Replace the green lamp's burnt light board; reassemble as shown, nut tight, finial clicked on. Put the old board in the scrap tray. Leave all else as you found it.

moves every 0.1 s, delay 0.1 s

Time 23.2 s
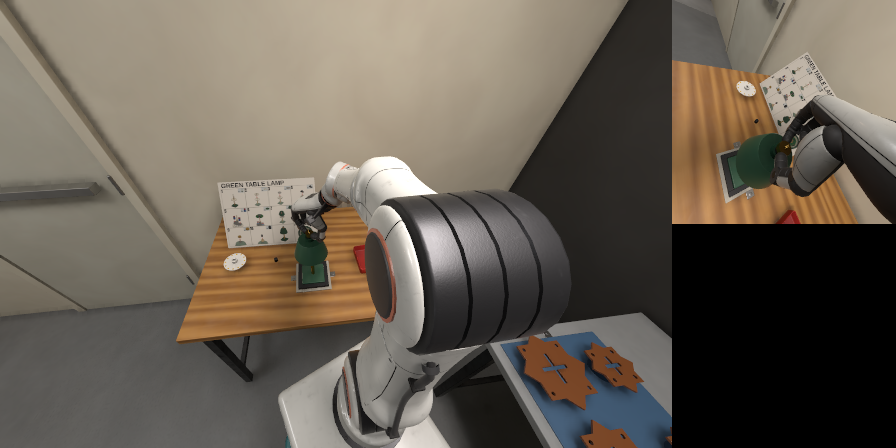C543 R477639384502600501420501560010t525542655i525584657m509564589r485561580l469559572e519532274

R499498501499465501500
R499498501499462501500
R499498500498458501500
R499498500498457501500
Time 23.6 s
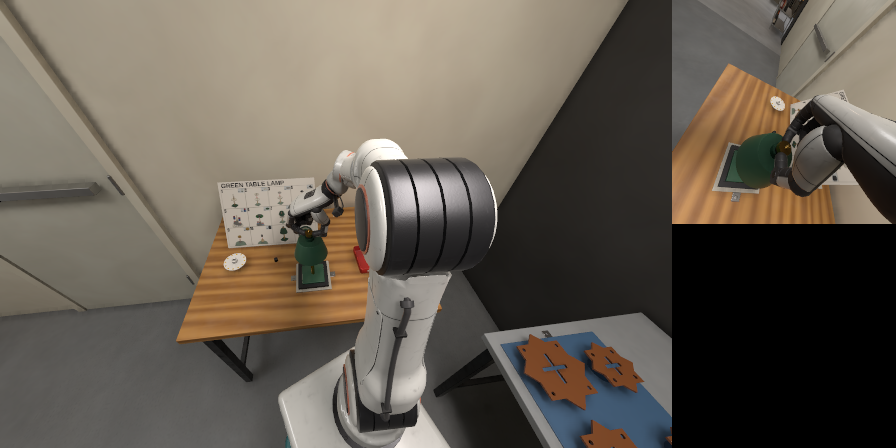C543 R476639383501600502401501510010t525542655i525584657m509564589r485561580l469559572e518533288

R499498499498455501500
R499499499498457500500
R499499499498463499500
R500499499498475499500
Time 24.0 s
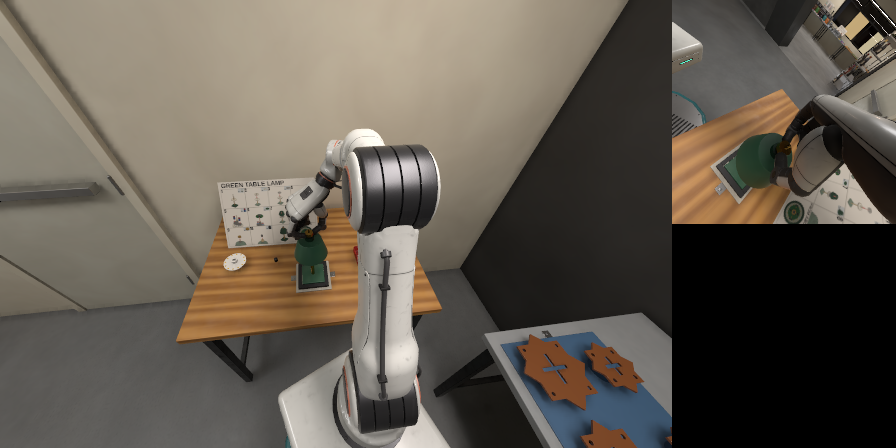C543 R476639383500600502415501448010t525543655i525584657m509564589r485561580l469559572e515538306

R500499500498488500500
R501499500498497500500
Rt499510496i502490496
hold
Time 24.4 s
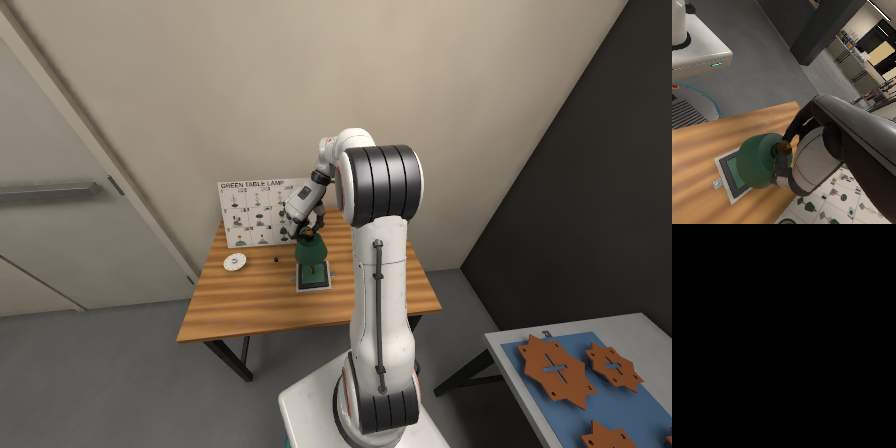C543 R476639383500600501425501434010t525543655i525584657m509564589r485561580l469559572e513541312

hold
Rt500505498i501495498
Rt501500500i500499500
Rt501499500i500501500
Rt501498500i500501499
Rt500497500i499501499
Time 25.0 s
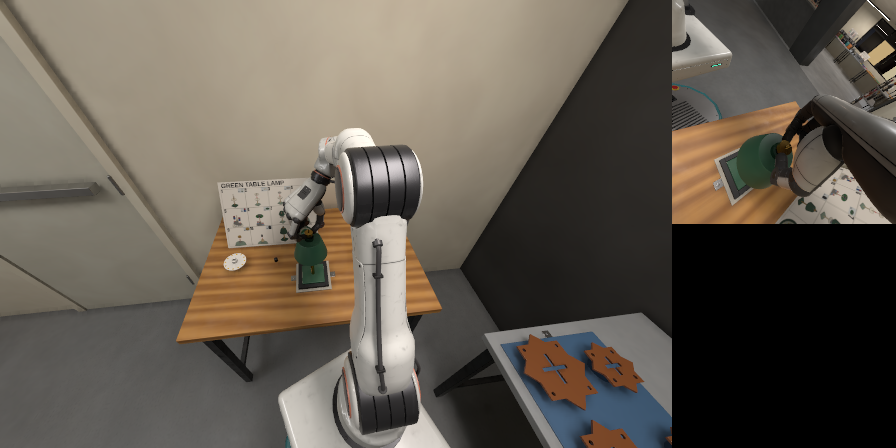C543 R476638383500600500425500434012t524542655i525587658m509564589r485561580l469559572e513541313

Rt500497500i500501499
Rt500497500i499506499m500499506r500497504l501498504
Rt499500500i499506499m500499508r501496505l500498504
Rt500501500i499505499m500499508r500499507l501497508
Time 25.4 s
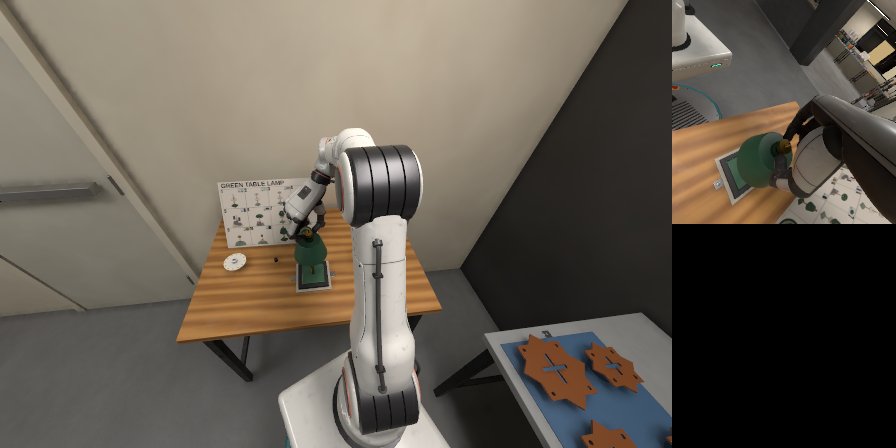C543 R476638383500600500425500434017t525539655i525591657m509563592r485559582l469558574e513541313

R500499499t500502500i500501500m500500508r500499504l500499505
R501499499500504500500t500499500i500501500m500499507l501499504
R502499500500510500500m500499506r500500503l501500502
R503498500500518500500r500500503l501500502
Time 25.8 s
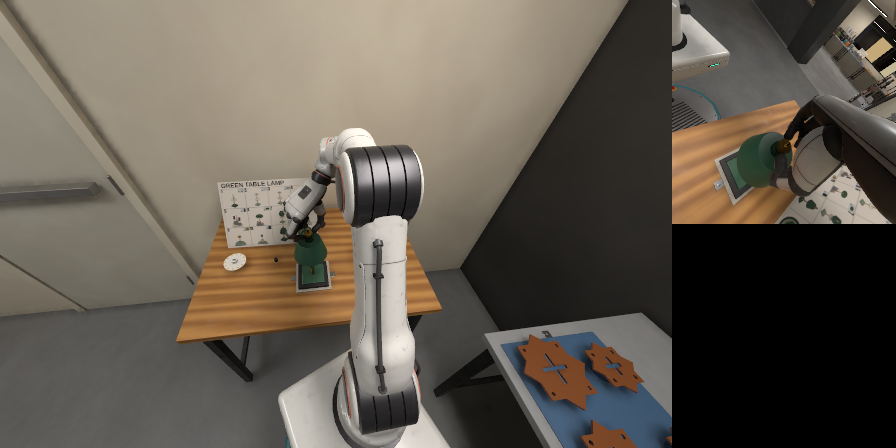C543 R476639383500600500422500438017t524539655i524594656m509562603r486557587l469556580e513541312

R503498500500527500500m500500502r500500503l501500502
R502498499501535500500r500500503l500500503
R502498499501542500500r500500503
R502498499501545501500r500500503
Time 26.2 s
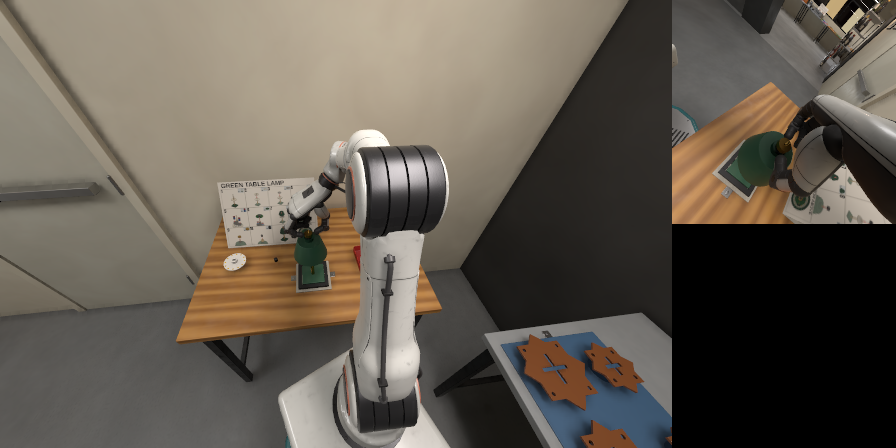C543 R476639383502600499402501478019t524538655i524595656m509562605r486558591l469556583e516537304

R502498499502544501500r500499502l501500501
R503498499502542500500
R502498498502538500500
R501498498502533500500
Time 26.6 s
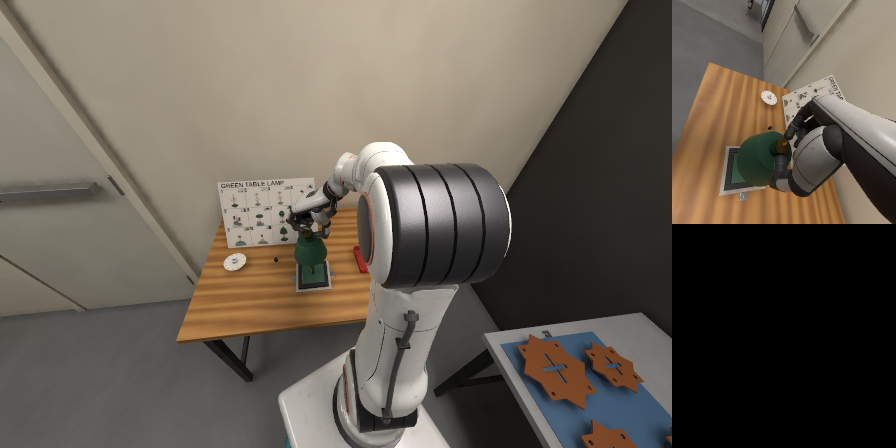C543 R477639384501600498409502542019t524538655i524595656m509562605r486557594l470556585e518533285

R501498498502530500500
R501499499502527500500
R501499498502523499500
R500499498501519499500
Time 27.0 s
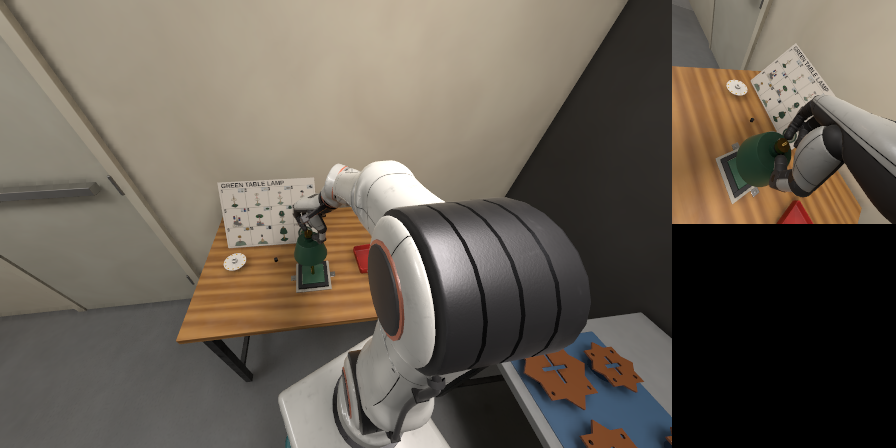C543 R478639383500600499436501577019t524538655i524595656m509562605r486557594l470556585e520532271

R500499499501517499500
R500500499501516499500
R500499499501515500500
R500499499500514500500
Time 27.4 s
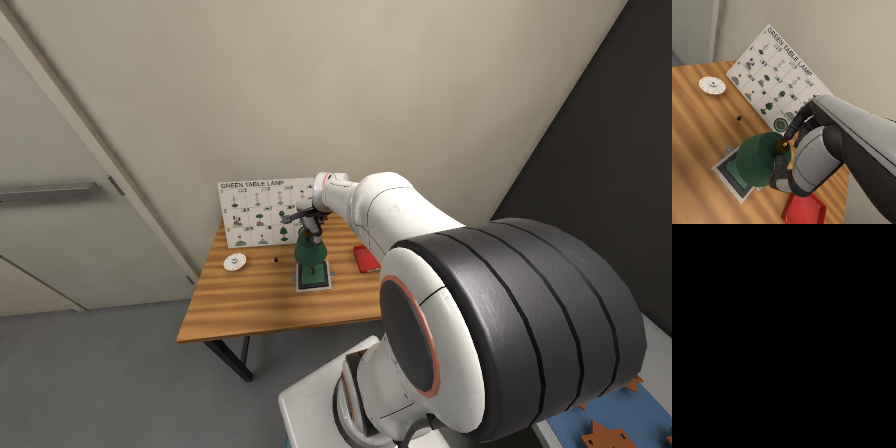C543 R478638383500600500458500591019t524538655i524595656m509562605r486557594l470556585e521532266

R500500499500514499500
R500500499500514499500
R500499499500515499500
R500500499500517499500
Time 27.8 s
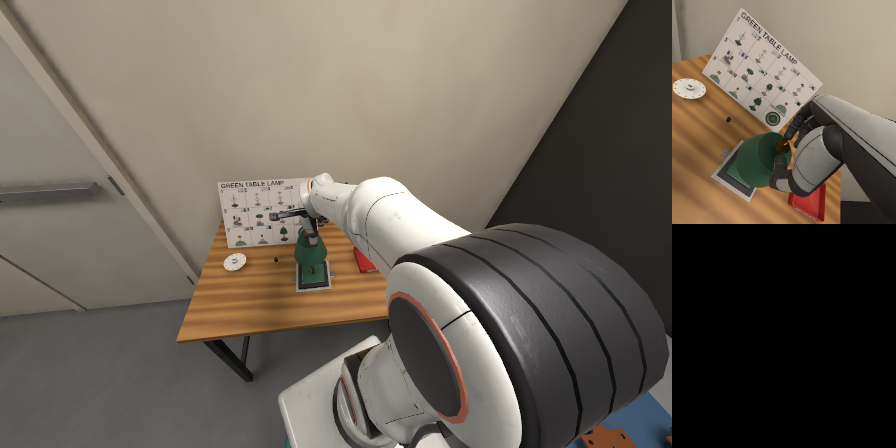C543 R478638383500600500479500598019t524538655i524595656m509562605r486557594l470556585e523533264

R500500499500519499500
R500500499500522499500
R500500499500526499500
R500501499500533499500
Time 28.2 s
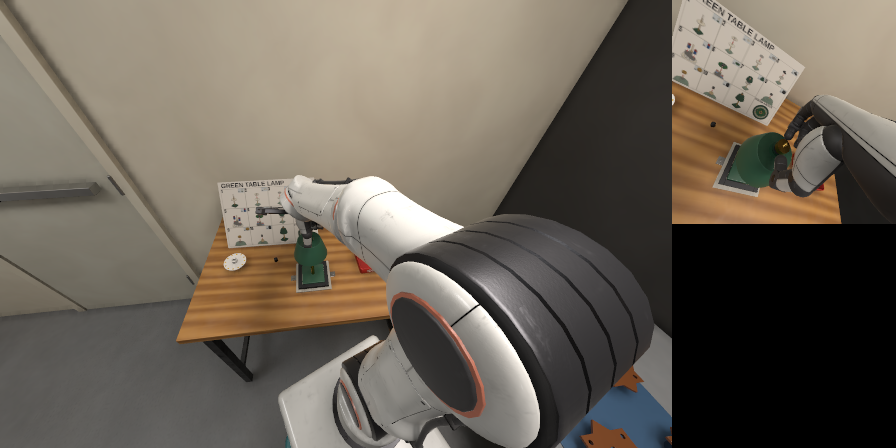C543 R478638383500600500510500599019t524538655i524595656m509562605r486557594l470556585e523532265

R500501498499541499500
R499501498499547499500
R499501498499549498500
R499502498498551498500
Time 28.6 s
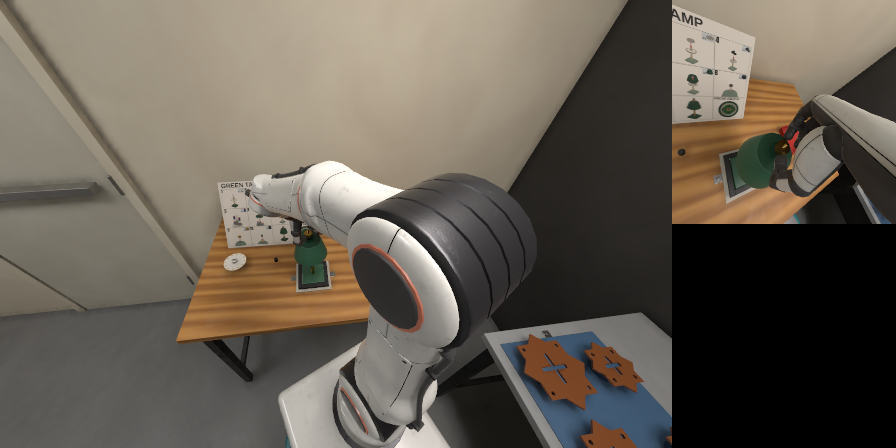C543 R478638382499600501568500574019t524538655i524595656m509562605r486557594l470556585e517532276

R498502498498553499500
R498502499498553499500
R498502499497553500500
R498502499497552500500
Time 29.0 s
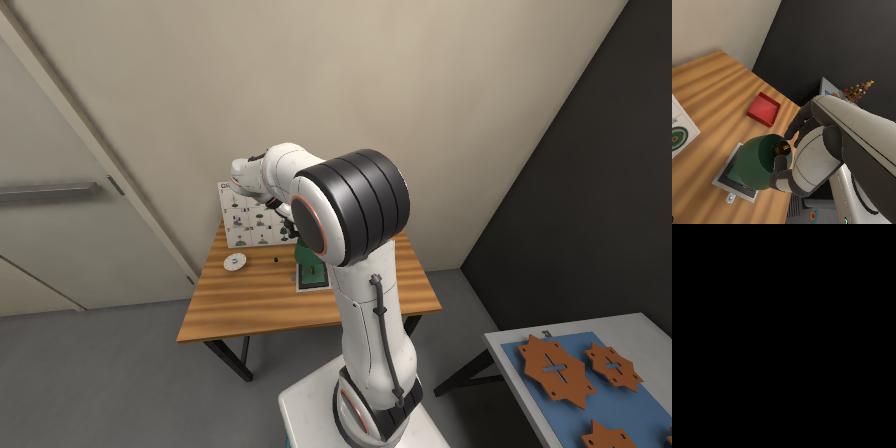C543 R477638382500600502600500502019t524538655i524595656m509562605r486557594l470556585e503536295

R499501499498552500500
R498501499498553501500
R499501500498553502500
R499501501498552502500
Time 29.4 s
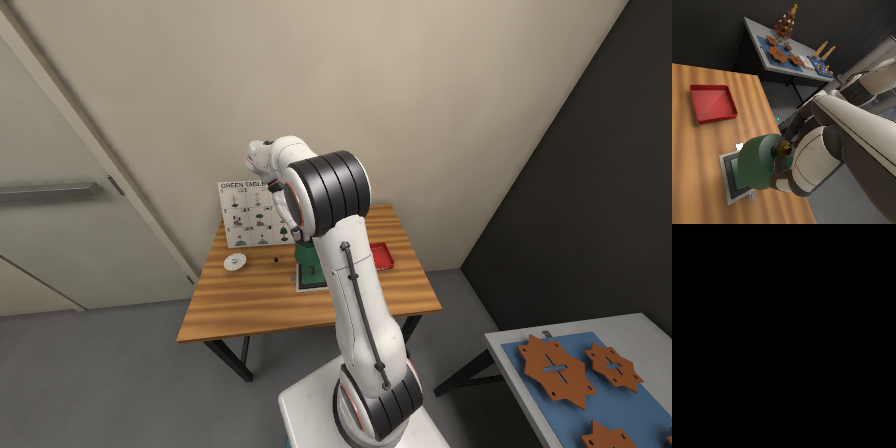C543 R477638382501600502571500430019t524538655i524595656m509562605r486557594l470556585e497544313

R500500501499552502500
R500499501499548502500
R500498500499540502500
R500498500500526502500
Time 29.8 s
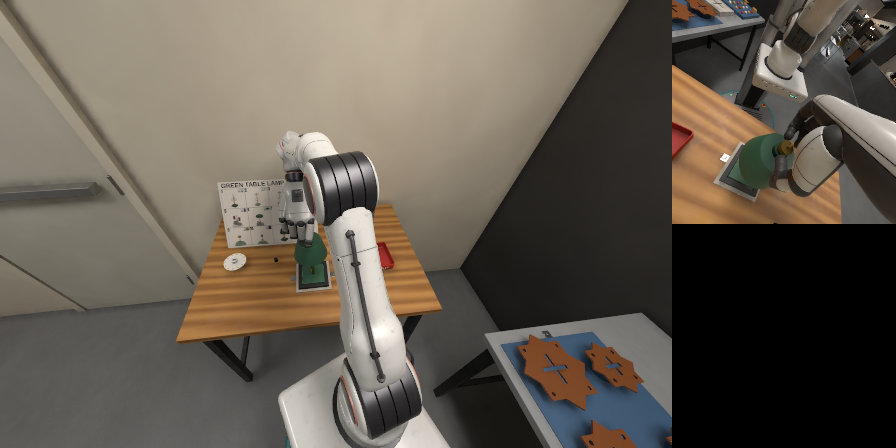C543 R476639382502600500505500400019t524538655i524595656m509562605r486557594l470556585e501548322

R500498499500511502500
hold
R500499500500500502500
hold
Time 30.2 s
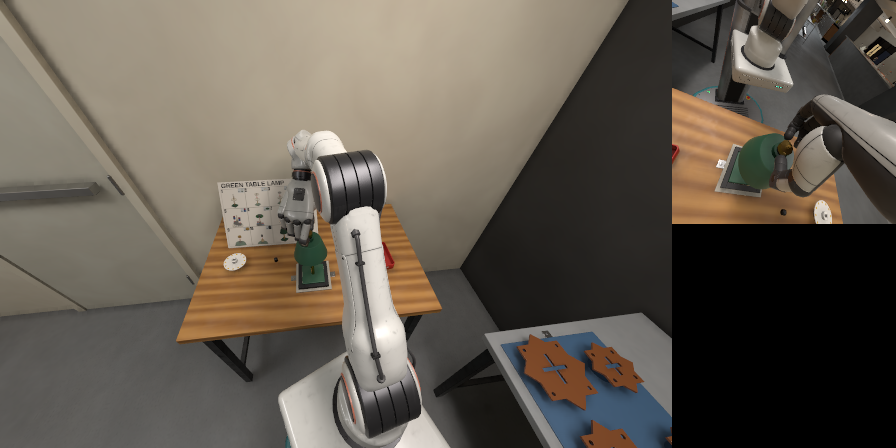C543 R476638382501600500488500401019t524538655i524595656m509562605r486557594l470556585e504548322

hold
R499499498
R498499498
hold
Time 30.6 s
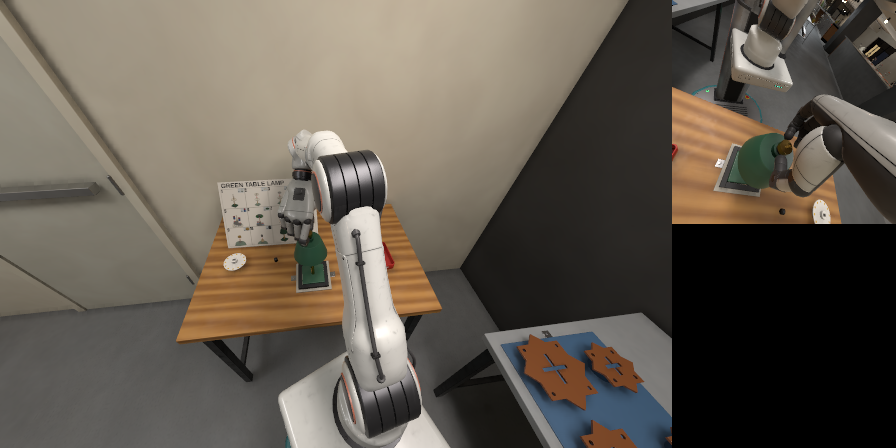C543 R476638382500600500488500401019t524538655i524595656m509562605r486557594l470556585e504548322

hold
hold
Rt500505500i500495500
hold
hold
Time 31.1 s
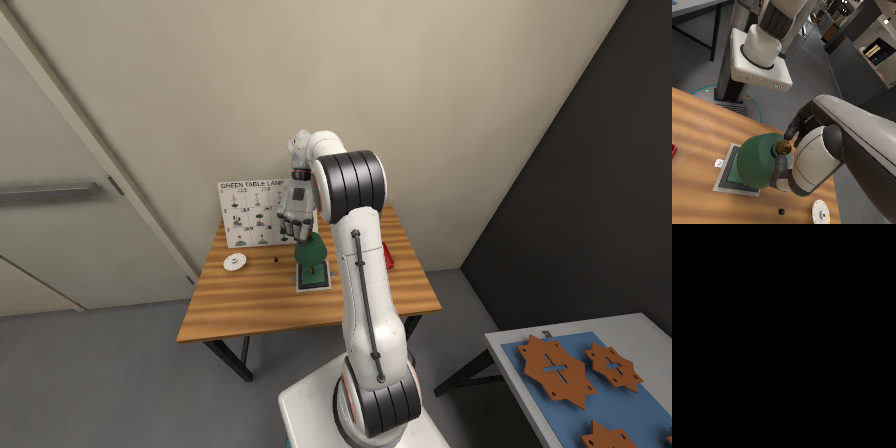C543 R476638382500600500488500401016t524540655i524593656m509562605r486557594l470556585e504548322

Rt500502500i500495500
hold
Rt500498500i500495500
Rt500499499i500499499
Rt501502498i501497498m500500498r500501498l500500498
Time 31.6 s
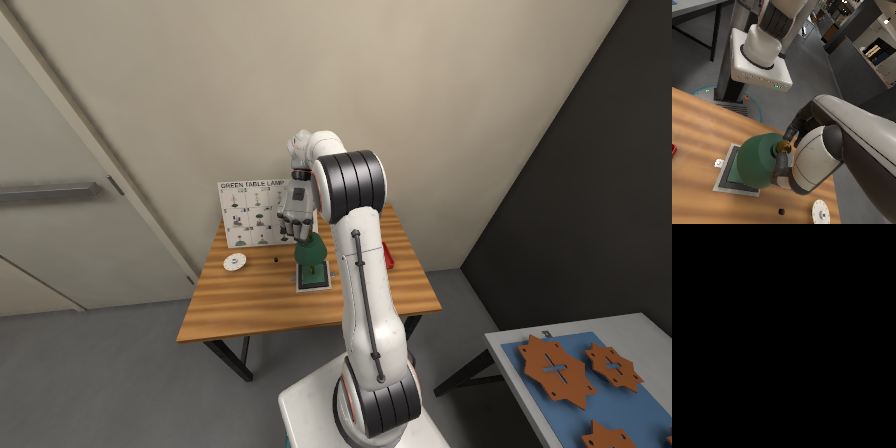C543 R476638382500600500488500401011t524542655i525588657m509562605r486557594l470556585e504548322

Rt501505498i501495497m500499495r500500496l501500496
Rt501506498i501494497r500500496
R501499499500493500500t501506499i501493498m500500495r500500496l501501496
R501499498501481500500m500500495r500500496l501501496
R500499497501468500500r500500496
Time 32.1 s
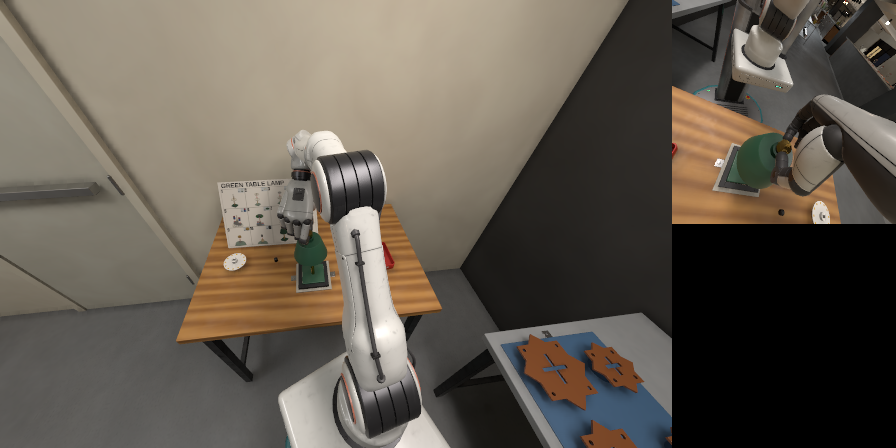C543 R476638382500600500492500400009t525544654i525587656m509561600r486557589l470556581e504548322

R501500497500457500500m500500496r500501496l500501497
R501500498500452499500t500506498m500500496r500501496l500501497
R501500497500450498500m500500496r500501496l500501497
R502500497500448498500m500501496r500501496l500501497
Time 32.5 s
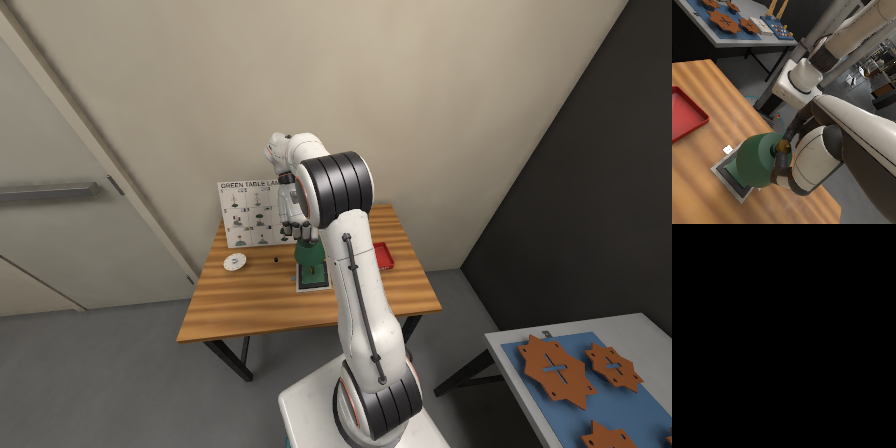C543 R476638382499600501550501413009t525544654i525586656m509561594r486558584l470558576e498547318

R502500498500448499500
R502500498500449499500m500502498r499502498l500501498
R502500499501449499500
R502500499501449499500
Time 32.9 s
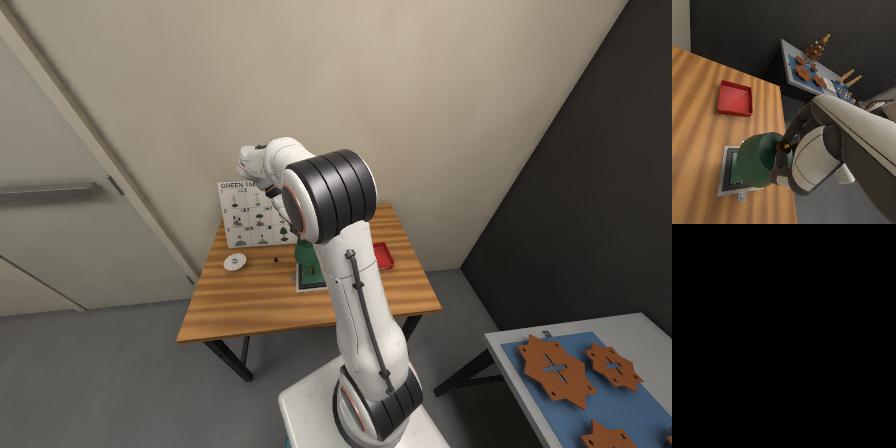C543 R477638382500600499596500473009t525544654i525586656m509563590r486559581l469559573e498541306

R502499499501449500500m500501499r500502499
R502499499501449500500
R502499500501449501500
R501499500501450501500
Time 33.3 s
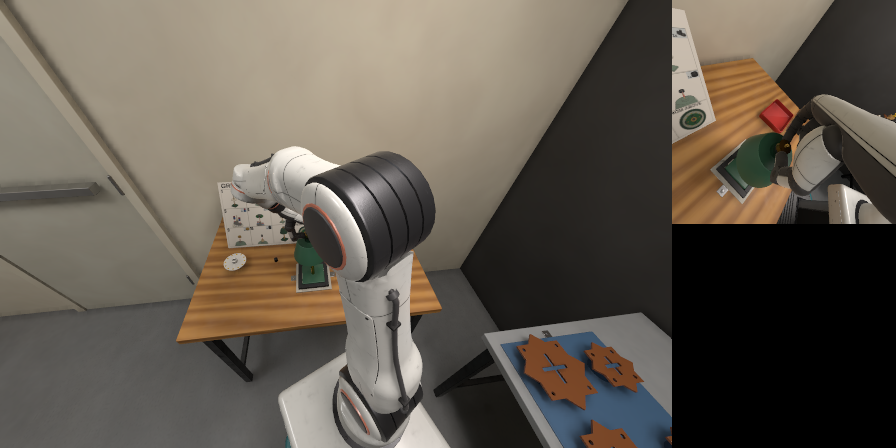C543 R477638382501600499587500549010t525544654i525586656m509564589r486561580l469559572e508534288

R501499500502452501500
R501499500502455501500
R501499500501461502500
R500498500501468502500
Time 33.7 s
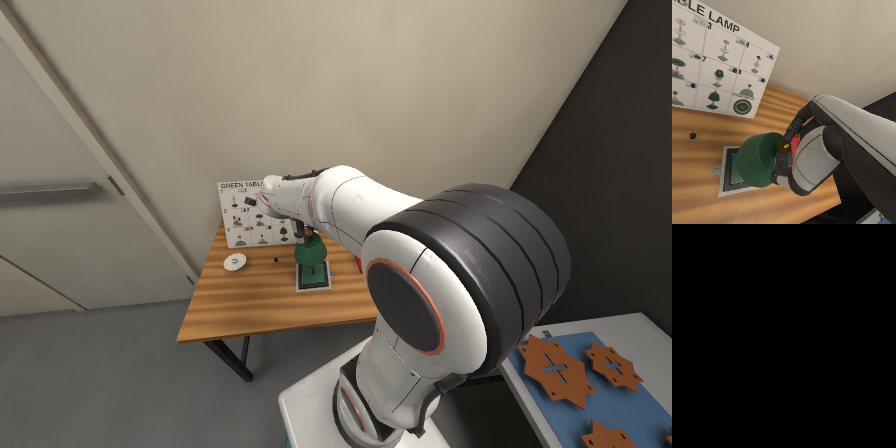C543 R477638383502600499532500595010t525544654i525586656m509564589r486561580l469559572e521532271

R500498500502474501500
R501498500502478501500
R501498500501482502500
R500498500500484502500
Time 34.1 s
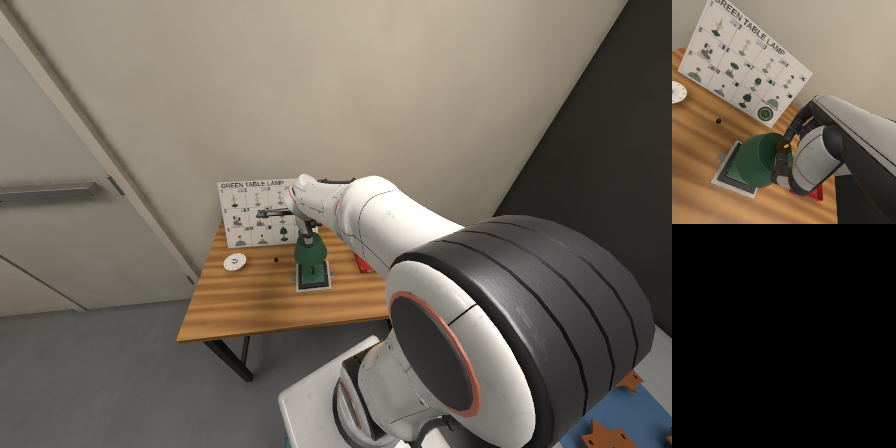C543 R477638383502600500490501600010t525544654i525587657m509564589r486561580l469559572e523533265

R500498500500486501500
R501498500501486501500
R501498500501486501500
R501498500500486501500
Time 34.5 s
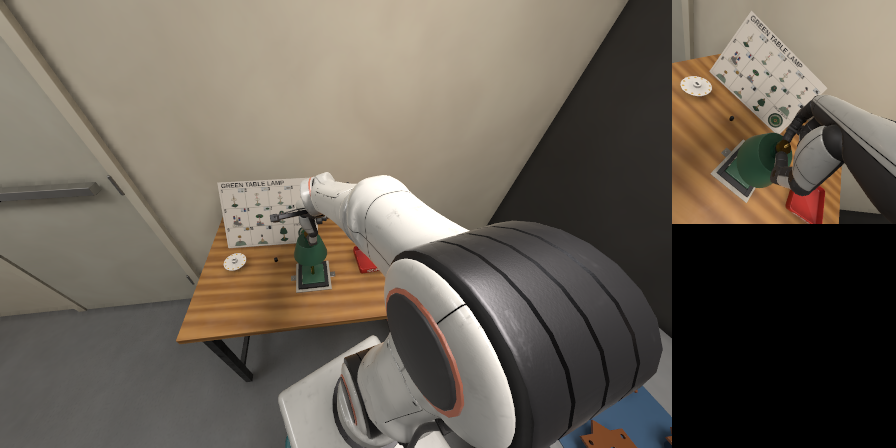C543 R477638383502600500467501595010t525544654i525587657m509564589r486561580l469559572e522533264

R500499500500486501500
R500499500500485501500
R501498501500484501500
R501498501500482501500
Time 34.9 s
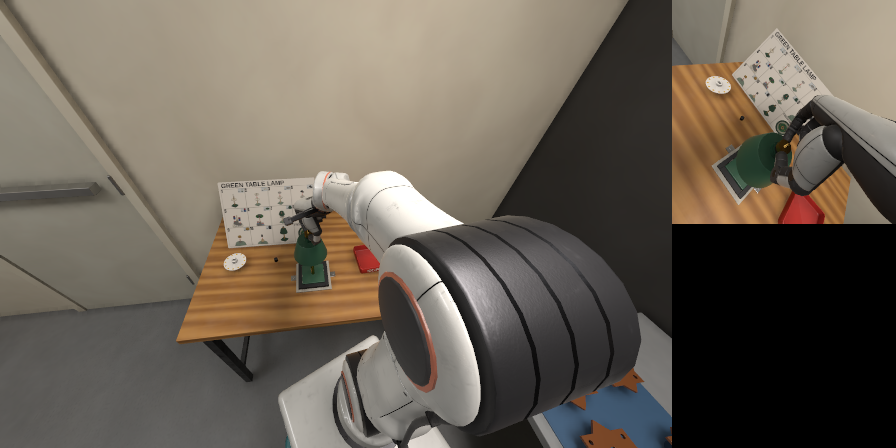C543 R477639383502600501447501585010t525544654i525587657m509564589r486561580l469559572e521532266

R500498500500479501500
R500498500499476501500
R500498501499473501500
R500499501499470501500
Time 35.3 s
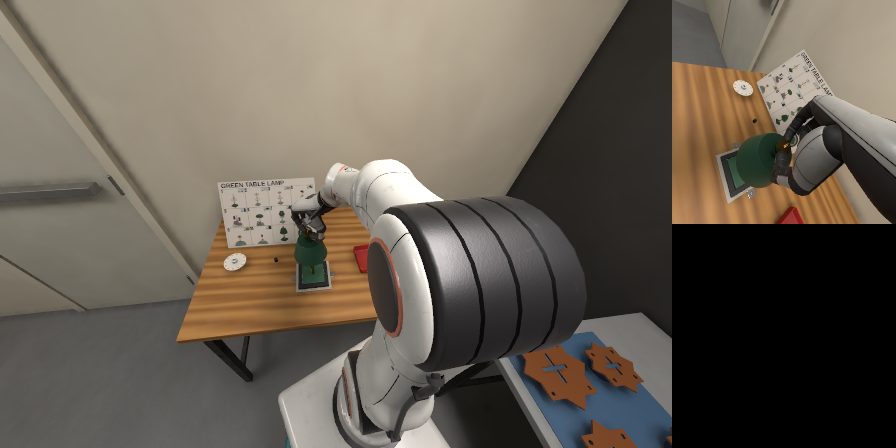C543 R477638383502600501423501564010t525544654i525587657m509564589r486561580l469559572e519532273

R499499500499466501500
R499499500499462501500t498505498i501493497
R499499500498459501500
R500499500498457500500
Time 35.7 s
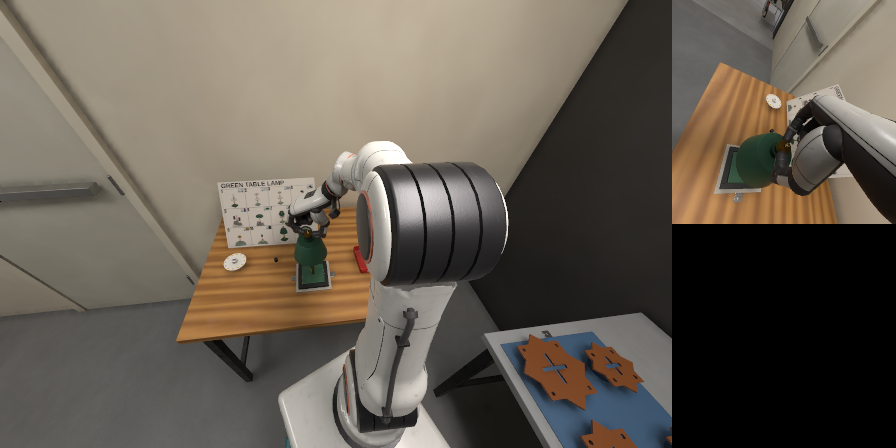C543 R476638383501600502402501518010t525544654i525587657m509564589r486561580l469559572e518533288

R500499499498454500500
R499500499498457500500
R499500499498463499500
R500500499498474499500
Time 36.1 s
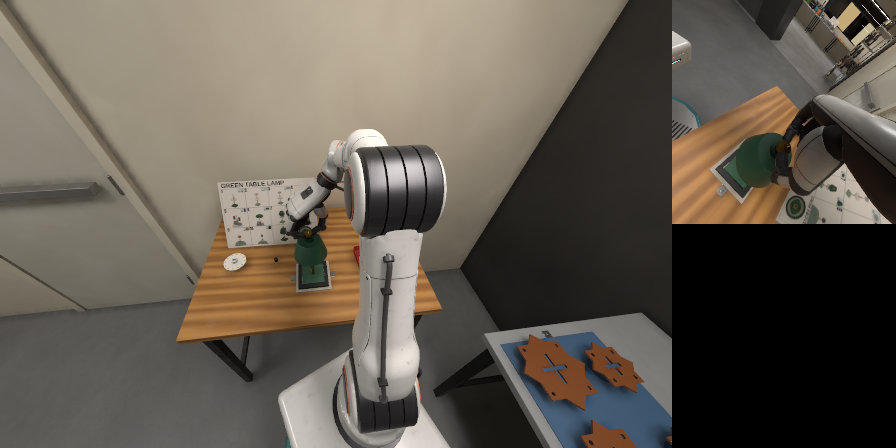C543 R475638383500600502411501454010t524544654i525587657m509564589r486561580l469559572e515538306

R501500499497488499500
hold
R501499500
hold
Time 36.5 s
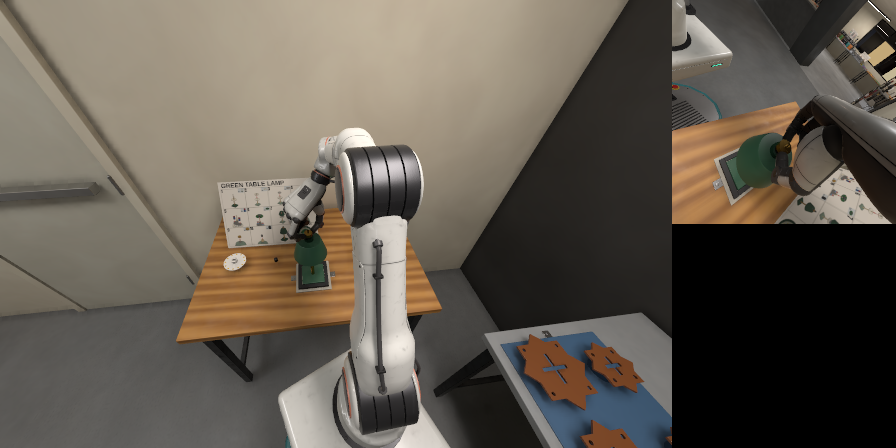C543 R475638383500600501425500434010t524544654i525587657m509564589r486561580l469559572e513541312

Rt500503499i501496498
Rt500501500i500499500
Rt500499500i500501500
Rt500498500i500501500
Rt500497500i500502500
Rt500497500i500502500
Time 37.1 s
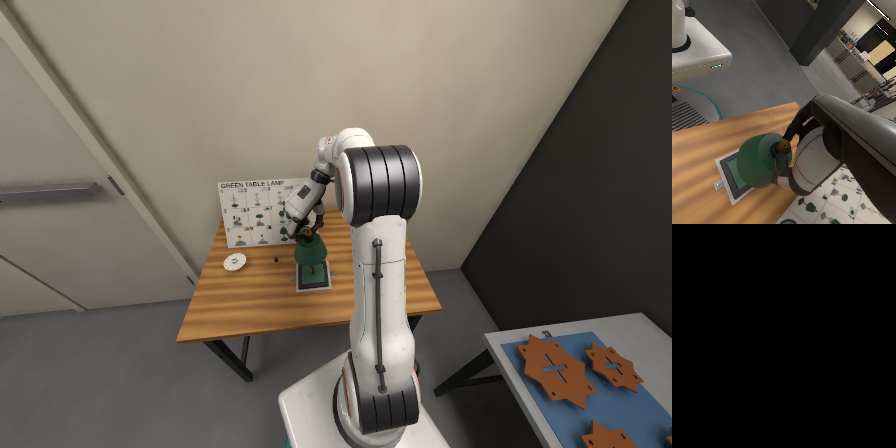C543 R476638383501600500425500434012t524543655i525589657m509564589r486561580l469559572e513541313

Ri500503499
hold
Ri499503500m500499503r500499502l500499502
Ri499501500m500499508r500496505l500498505
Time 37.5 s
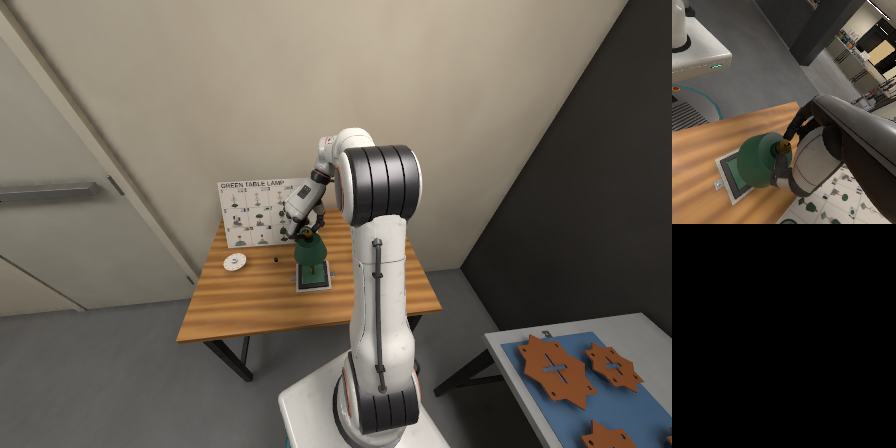C543 R476638383501600500425500434016t524540655i525592656m509564589r486561580l469559572e513541313

R501500498500504500500t500498500i499503500m500499508r500497509l500498504
R501500498501510500500m500500509r500499506l501498507
R502499498501518500500m499499508r500500504l501500505
R502498499500527501500m499499507r500500503
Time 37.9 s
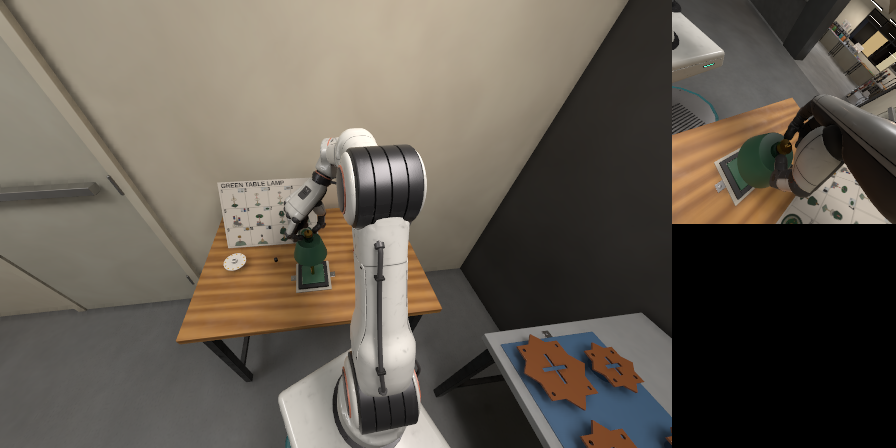C543 R476639383501600500418501443019t524539655i524595657m509563599r486558588l469556579e514541311

R502498499500535501500l500500502
R503497499501542500500i500499500m500500502r500500503l500500502
R503497499502545500500r500500503
R502498499502545501500r500500503l501499502
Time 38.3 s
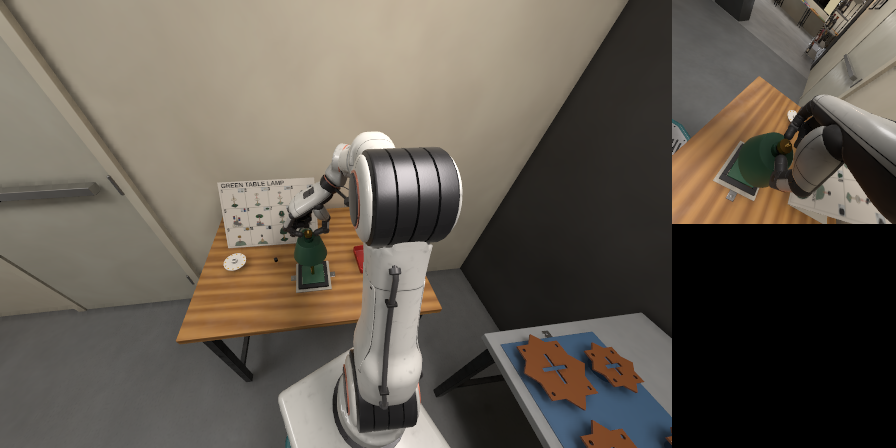C543 R476639383502600499400502495019t524538655i524595657m509562605r486558591l469557583e517536299

R502498499502542501500
R502498498502538500500
R502498498502534500500
R501498498502530500500
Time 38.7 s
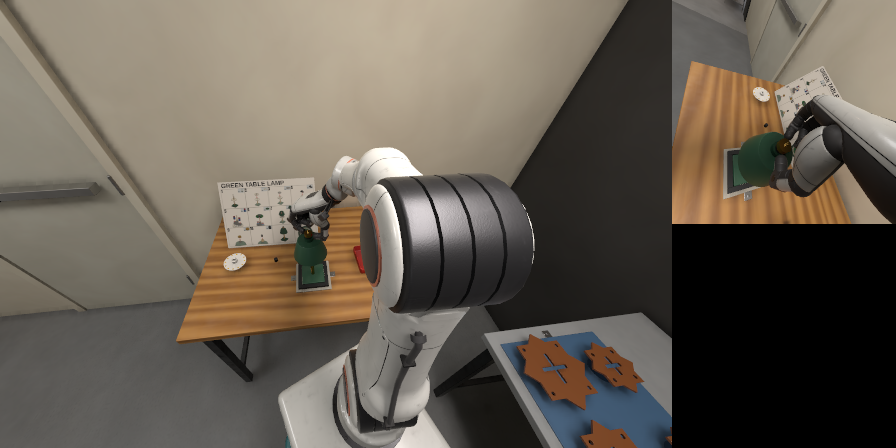C543 R477639383501600498415502553019t524538655i524595657m509562605r486557593l470556584e519532280

R501498499502526500500
R500499499501523499500
R500499499501520499500
R500499499501518500500
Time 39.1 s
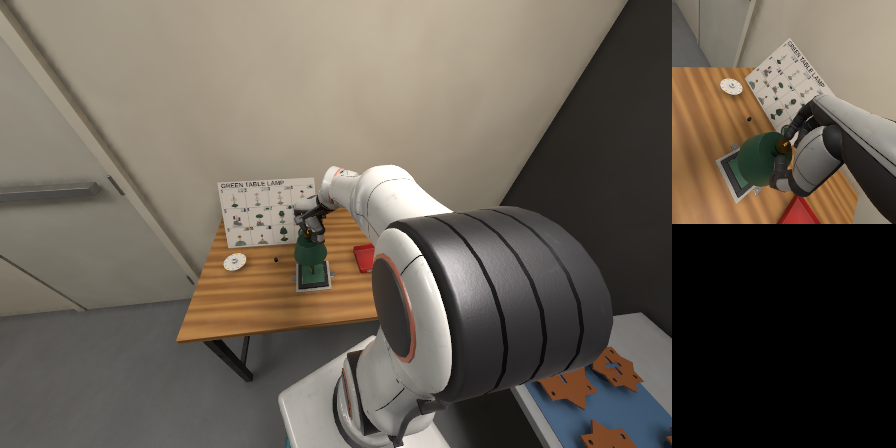C543 R477638383500600499442501581019t524538655i524595657m509562605r486557593l470556584e520532269

R500499498501516500500
R500499499501514499500
R500500499500514499500
R500500499500514499500
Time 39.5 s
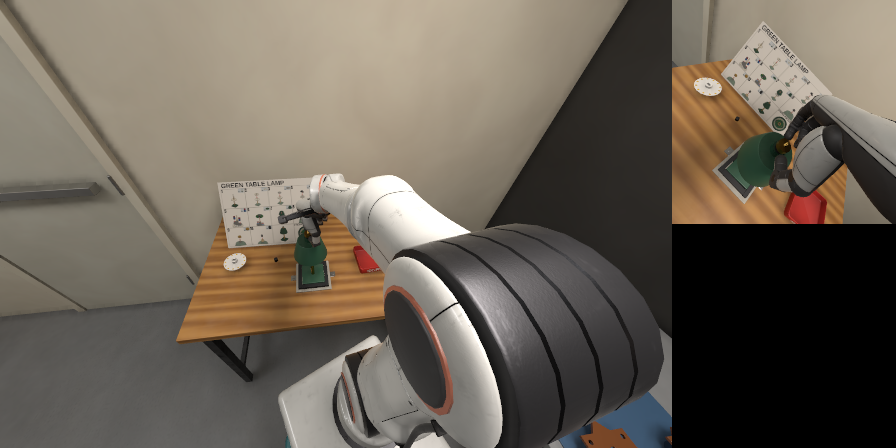C543 R477638382500600500463500593019t524538655i524595657m509562605r486557593l470556584e522533264

R500500499500514499500
R500499499500515499500
R501500499500517499500
R501500499500518499500
